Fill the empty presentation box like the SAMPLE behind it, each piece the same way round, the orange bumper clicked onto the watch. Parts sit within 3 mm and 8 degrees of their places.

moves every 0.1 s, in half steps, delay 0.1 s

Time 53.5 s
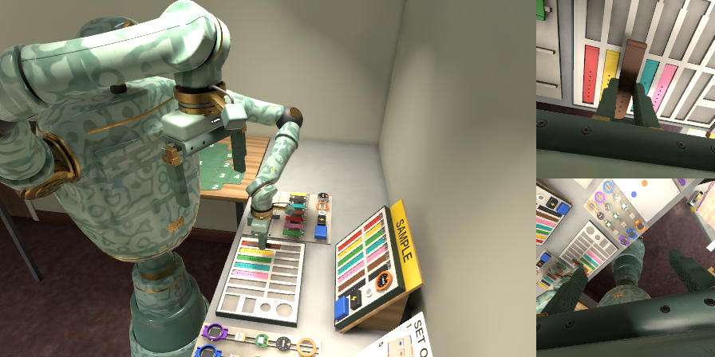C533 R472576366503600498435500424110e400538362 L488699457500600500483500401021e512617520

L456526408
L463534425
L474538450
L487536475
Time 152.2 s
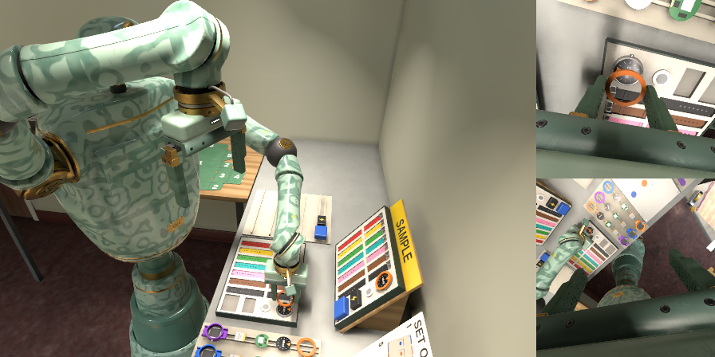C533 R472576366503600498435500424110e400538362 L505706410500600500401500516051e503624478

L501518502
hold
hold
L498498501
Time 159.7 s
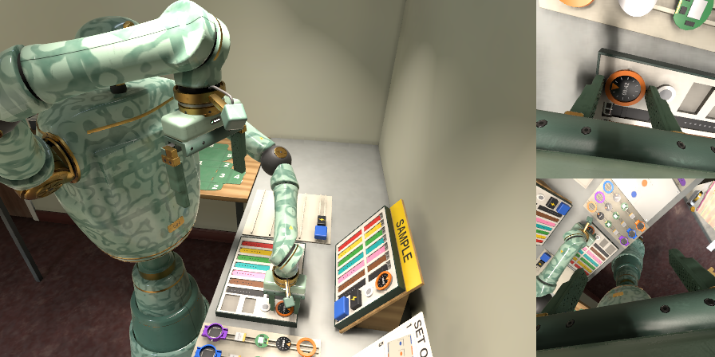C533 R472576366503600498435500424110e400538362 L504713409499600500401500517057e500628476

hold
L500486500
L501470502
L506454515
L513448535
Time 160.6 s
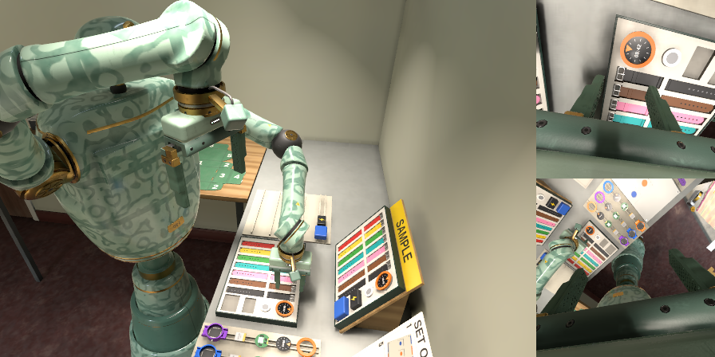C533 R472576366503600498435500424110e400538362 L510700421500600499401500517045e510620490

L543486607
L541490606
L541494606
L543496607e497478591
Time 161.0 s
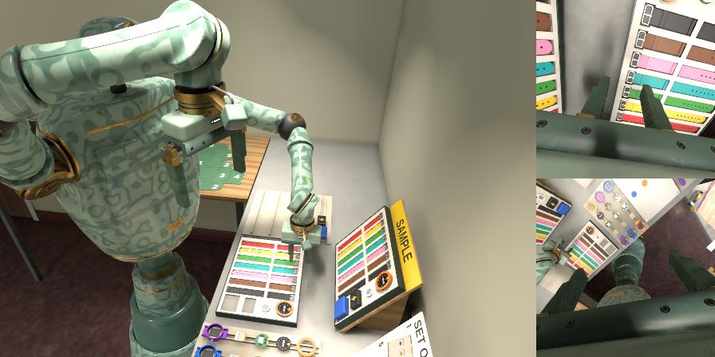C533 R472576366503600498435500424110e400538362 L519697444500600499401500517042e513616512

L543496604
L542496603
L543498604
L543498604
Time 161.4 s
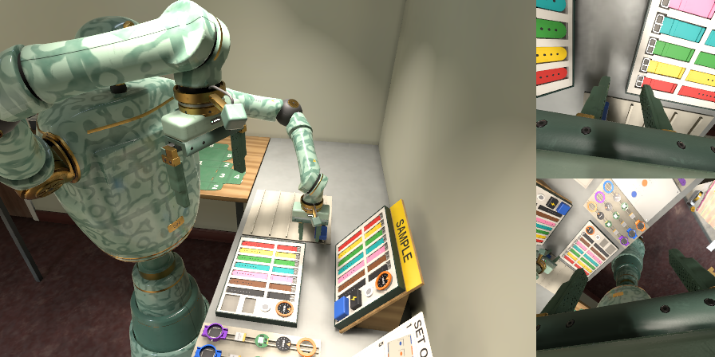C533 R472576366503600498435500424110e400538362 L528696466500600499401500517042e511612532

L543500604
L542504603
L542510600
L540520597
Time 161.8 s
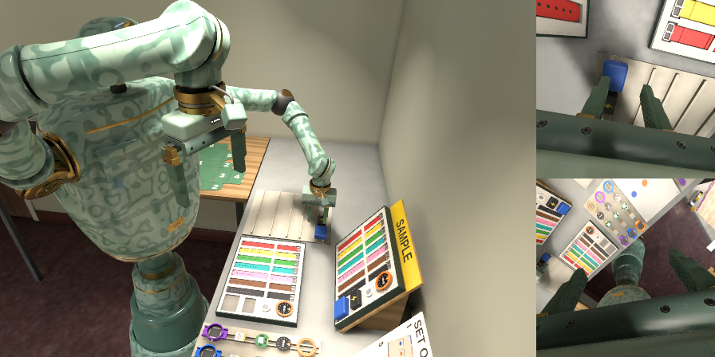C533 R472576366503600498435500424110e400538362 L538696489500600499401500517042e506609546

L530532572
L518542546
L510540525
L503528508
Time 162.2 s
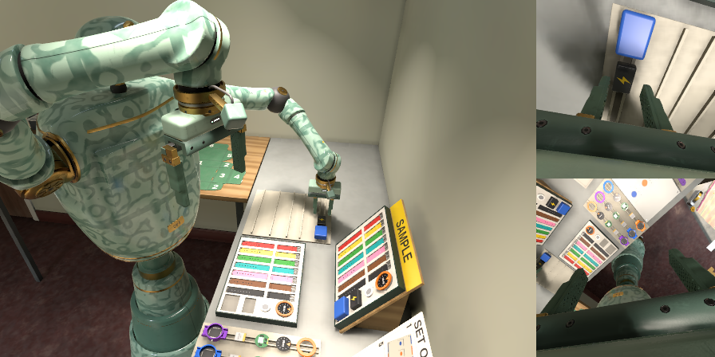C533 R472576366503600498435500424110e400538362 L545703505500600499401500517042e503610551

L498514501
hold
hold
hold
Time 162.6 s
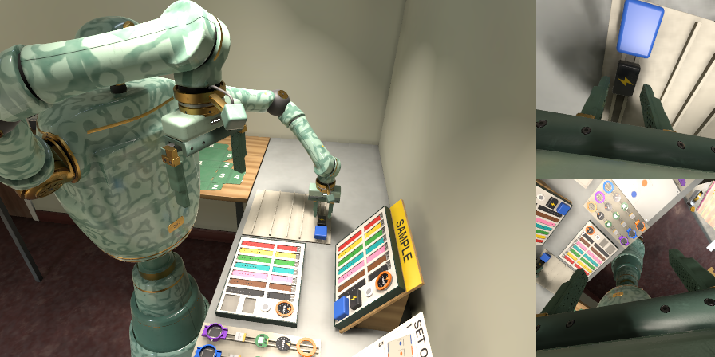C533 R472576366503600498435500424110e400538362 L545707506500600499401500517042e503612550

L500512500
L499524498499500498500
L499528498
L500526500e505508486
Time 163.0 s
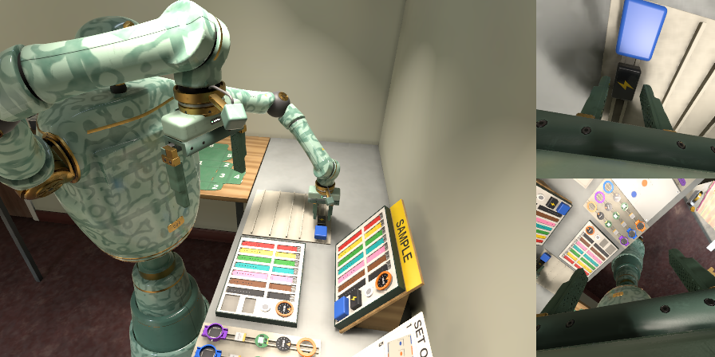C533 R472576366503600498435500424110e400538362 L545710506501600499401501517042e503613549

L500516500
L500506500
hold
hold
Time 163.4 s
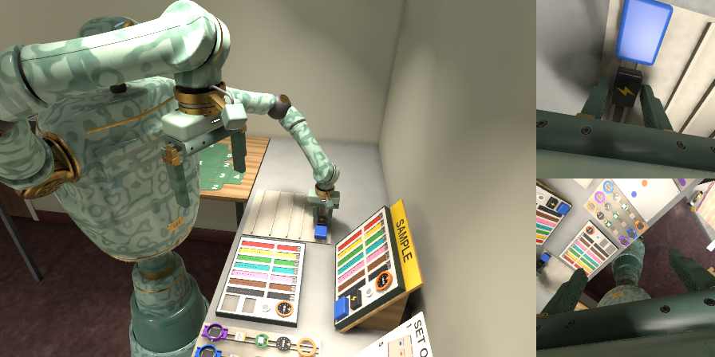C533 R472576366503600498435500424110e400538362 L545713506501600499401501517042e504614547

L498500501500500500486
hold
hold
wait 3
L500486500500500500490
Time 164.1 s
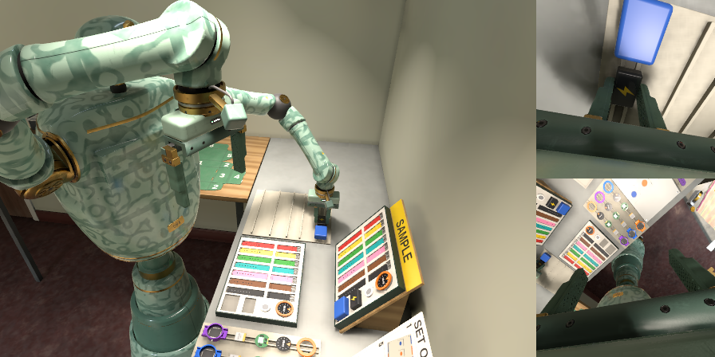C533 R472576366503600498435500424110e400538362 L545714506501600499401501517031e504614548

L498470497
L492454489
L480448475
L464448450
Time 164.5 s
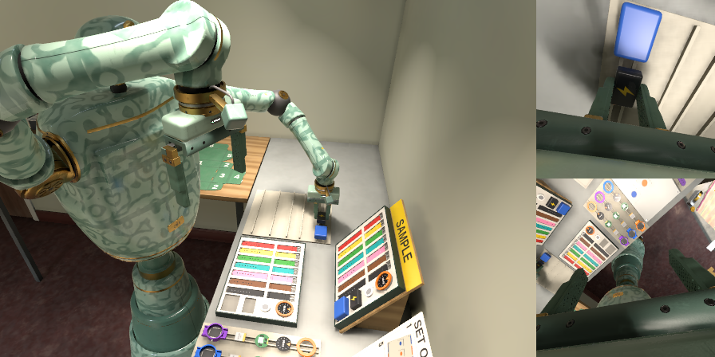C533 R472576366503600498435500424110e400538362 L544708505501600499401501517031e503612550

L447458427
L439470416
L436478411
L436486411
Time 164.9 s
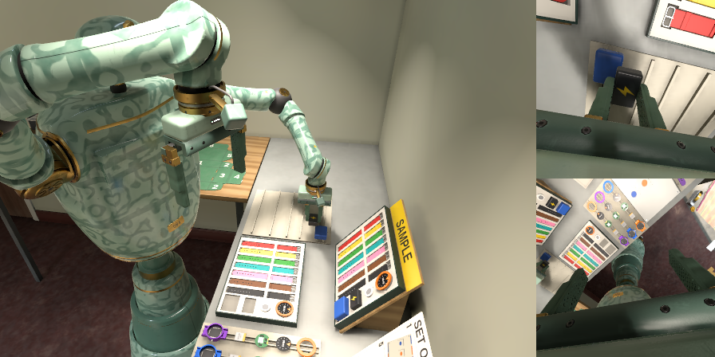C533 R472576366503600498435500424110e400538362 L533698489501600499401501517031e505610549

L436490411e525508445
L437492412
L434494412
L434496412
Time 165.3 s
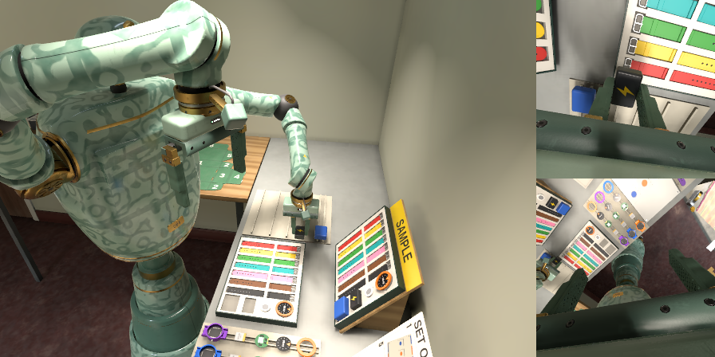C533 R472576366503600498435500424110e400538362 L519696469501600499401501517031e509612538

L436498411
L437500412
L436500411
L436502411
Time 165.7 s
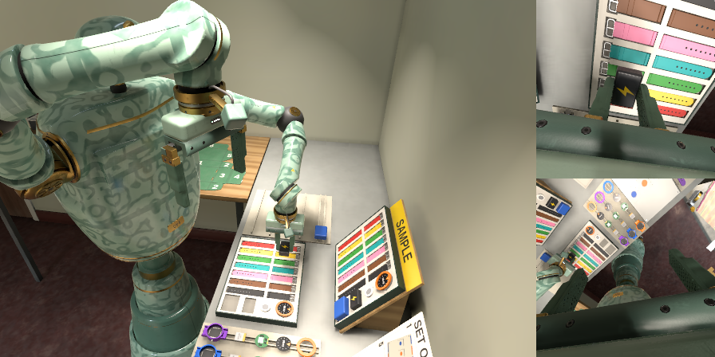C533 R472576366503600498435500424110e400538362 L505696450501600499401501517031e513616521

L437504412
L437508412
L437510412
L436516415
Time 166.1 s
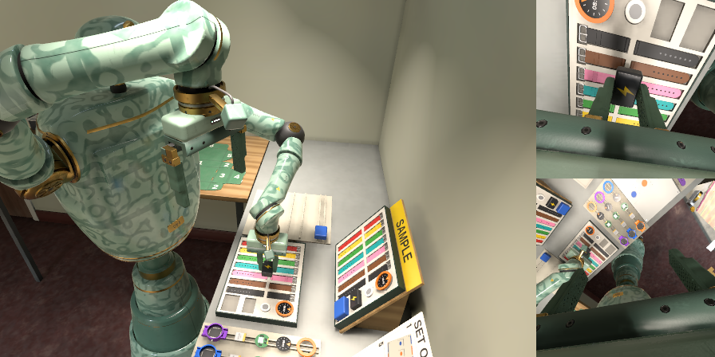C533 R472576366503600498435500424110e400538362 L491698431500600500401500517031e511620500

L440524420498500501500
L454534437
L471538459
L484536482
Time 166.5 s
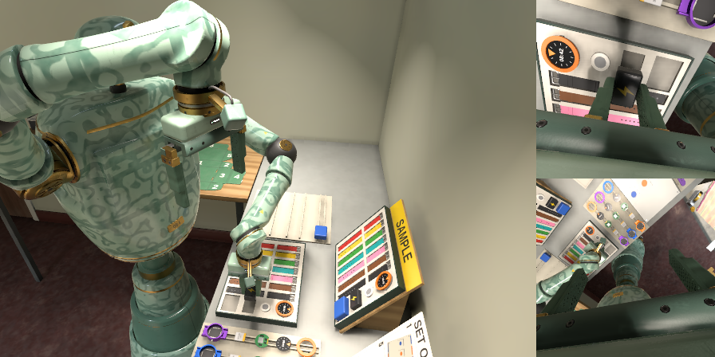C533 R472576366503600498435500424110e400538362 L480704415500600500401500517031e504626482

L496528495
L500516500500500500500
hold
hold
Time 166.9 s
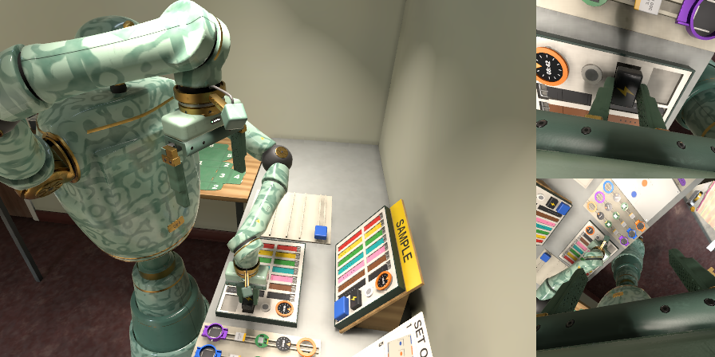C533 R472576366503600498435500424110e400538362 L479709413500600499401500517031e501630479

hold
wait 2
L501504502
L501510502
L501512502
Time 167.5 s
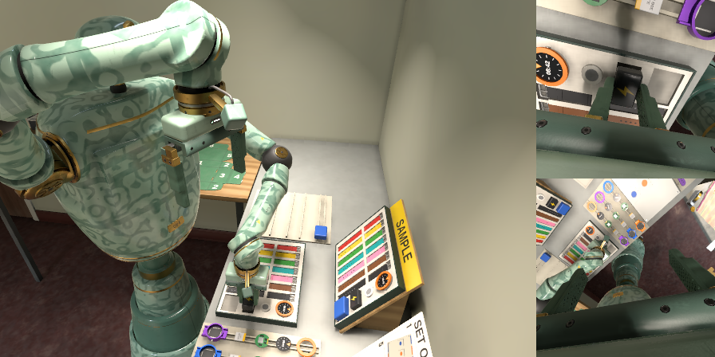C533 R472576366503600498435500424110e400538362 L479710414500600499401500516031e501630479

L498510501
L500508500
L500508500
hold
